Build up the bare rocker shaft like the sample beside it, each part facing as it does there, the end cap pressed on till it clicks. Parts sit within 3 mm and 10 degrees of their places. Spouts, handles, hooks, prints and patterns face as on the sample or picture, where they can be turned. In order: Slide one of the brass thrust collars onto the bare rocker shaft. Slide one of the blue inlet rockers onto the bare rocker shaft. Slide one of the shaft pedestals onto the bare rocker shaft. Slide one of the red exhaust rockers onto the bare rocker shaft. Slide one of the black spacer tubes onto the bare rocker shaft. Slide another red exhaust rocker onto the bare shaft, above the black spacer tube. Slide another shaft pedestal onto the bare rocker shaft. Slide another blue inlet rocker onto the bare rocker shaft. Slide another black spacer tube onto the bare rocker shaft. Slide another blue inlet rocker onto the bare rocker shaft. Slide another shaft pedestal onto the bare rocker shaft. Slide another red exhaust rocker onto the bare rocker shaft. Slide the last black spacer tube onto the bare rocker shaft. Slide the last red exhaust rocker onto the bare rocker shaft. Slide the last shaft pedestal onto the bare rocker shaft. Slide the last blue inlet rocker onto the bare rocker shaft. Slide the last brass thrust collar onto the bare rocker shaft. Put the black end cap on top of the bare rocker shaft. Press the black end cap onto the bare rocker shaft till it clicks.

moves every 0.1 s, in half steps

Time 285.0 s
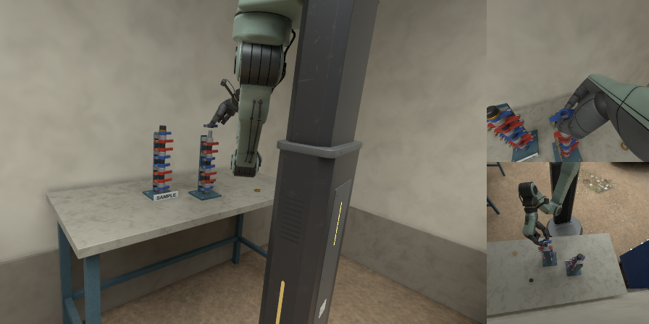C512 R465530571443582494489500599014t522532649i521576650m509554576r486552568e506557497

R500504500500494500500
R502506500500492500500t501520495
R502508500500492500500
R500512500
R500518500
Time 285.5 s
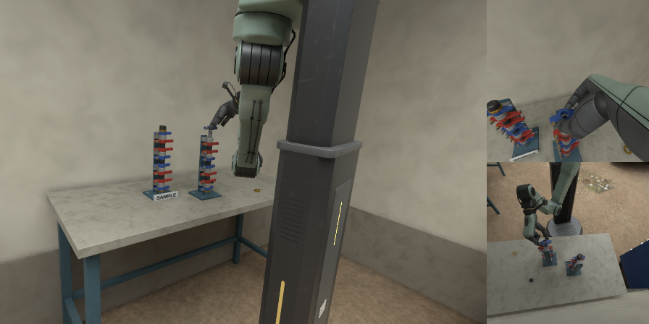C512 R465533571443582491484500599014t522532649i521576650m509554576r486552568e507557497

R500520500
R500522500
R500526500
R500528500
R500526500
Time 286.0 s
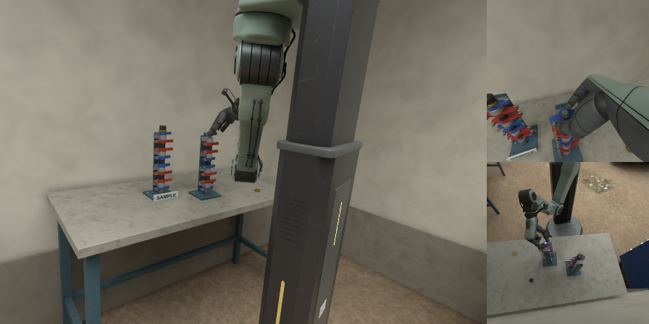C512 R465540571443582491484500599014t521532649i521576650m509554576r486552568e507561492

R500522498
R500512498
hold
R500500500
hold
Rt501515496i502486496
Rt500505499i500495499
Rt500499500i500501500
hold
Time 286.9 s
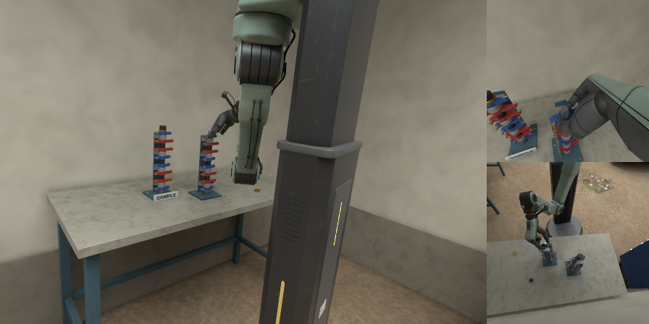C512 R465542571443582491484500599015t521531649i520578650m509554576r486552568e507562490

Rt500499500
Ri500501500
Rt500497500i499503500
Rt500494500i499508500m500499504r500498503
Rt499494500i499506500m500499508r500499506
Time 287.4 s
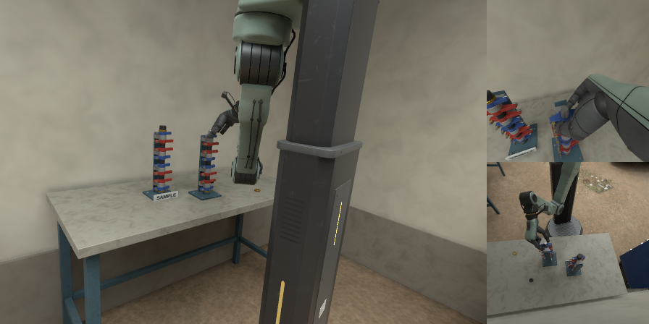C512 R465542571443582491484500599023t521526649i520583650m509553578r486551570e507562490

Rt499498500i500505500m500498509r500499506
Rt499501500i500502500m499500507r500499506
Rt499502500i500502500m499500505r500498505
R500498500i499500500r500498505
R502480500m500500503
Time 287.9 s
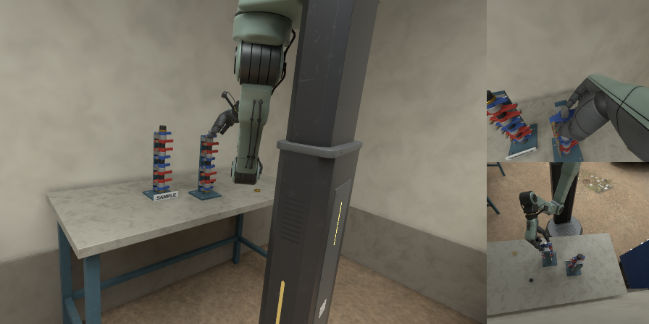C512 R465542571443582491484500599024t520526649i519587650m508552588r486548579e507562490

R508462501i500499500
R526458506m500501501
R545466509
R553476510i500499500
R555486508
